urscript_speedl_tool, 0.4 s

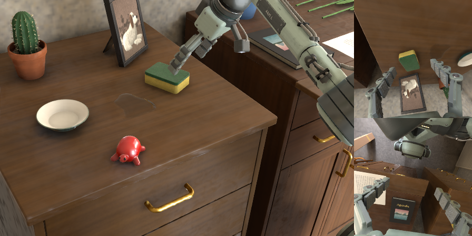R 507 409 939, 0 100 0, -83 0 -56, 116. L 50 495 916, -39 87 29, -60 0 -80, 93. Camera 592, 3 58 81, 100 -5 0

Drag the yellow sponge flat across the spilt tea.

speedl(in_tool([0.000, 0.000, 0.000, 0.00, 0.00, 0.00]), a=5) # right
rq_move(0) # right
speedl(in_tool([-0.091, -0.037, 0.109, -0.11, -0.31, -0.14]), a=5) # left
rq_move(50) # left
